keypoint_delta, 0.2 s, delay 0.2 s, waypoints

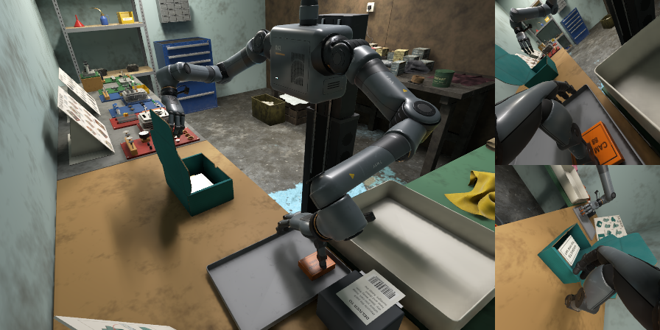R -312 431 1031, -28 94 -19, 56 0 -83, 42, tips 17 17 124, 26 76 125, 6 76 125, -15 76 121. L 126 561 534, -4 100 6, 48 7 -87, 96, tips 17 21 119, 30 -116 116, 6 -119 116, -19 -116 116. Base. Camera 597, -2 50 86, 100 5 0

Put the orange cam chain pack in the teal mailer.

R500501499502500497497500505t500500500i500500500m500501500r500500500 L507497487503499497503503497t500490503i499509505m500509506r501508505 B500500500
